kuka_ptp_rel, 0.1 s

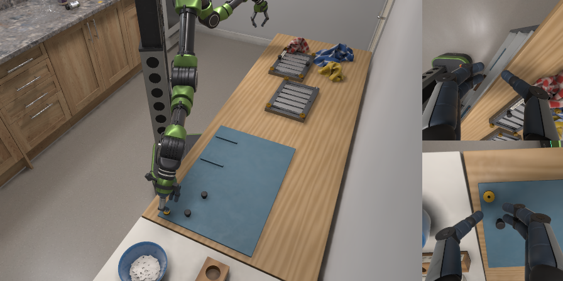R joints 98 38 51 -14 -52 -156, -31 -876 935, 2 1 -100, 45 89 2, 33, tips 0 -25 145, 12 25 146, -12 25 147. L joints 34 15 97 23 -79 147, 541 474 998, 0 0 -100, 100 -4 0, 30, tips 0 24 145, 12 -23 146, -12 -23 147. Torso joints 737. Base. Camera 71 -1562 1904, 5 72 -69, 100 -7 0

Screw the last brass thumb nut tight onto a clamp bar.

R: PTP_REL {A1 -0.04, A2 0.36, A3 -1.28, A4 -0.90, A5 0.85, A6 0.60}
R: GRIP(32.0)
L: GRIP(29.8)
